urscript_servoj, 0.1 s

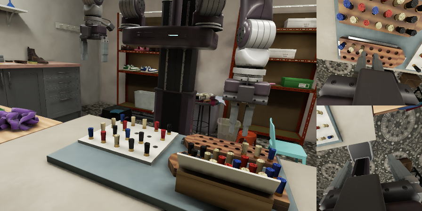R joints 3 21 25 128 0 6 -2, 317 -200 249, 0 0 -100, 0 -100 0, 94. L joints 27 55 30 77 0 17 -26, 428 373 106, 1 0 -100, 1 -100 0, 19. Torso joints 901. Base. Camera 915 362 270, -88 -39 -25, -42 91 6
servoj([0.0479, 0.3606, 0.4427, 2.2369, -0.0080, 0.1020, -0.0399]) # right
rq_move(0) # right
servoj([0.4641, 0.9529, 0.5229, 1.3526, 0.0060, 0.3026, -0.4578]) # left
rq_move(203) # left
set_torso([0.901])
set_base([0.000, 0.000, 0.0000])

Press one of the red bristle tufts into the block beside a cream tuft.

servoj([0.0485, 0.3620, 0.4431, 2.2360, -0.0054, 0.1010, -0.0432]) # right
servoj([0.3488, 0.9023, 0.5608, 1.4170, 0.0060, 0.2521, -0.3432]) # left
rq_move(186) # left
set_base([0.000, 0.000, -0.0001])
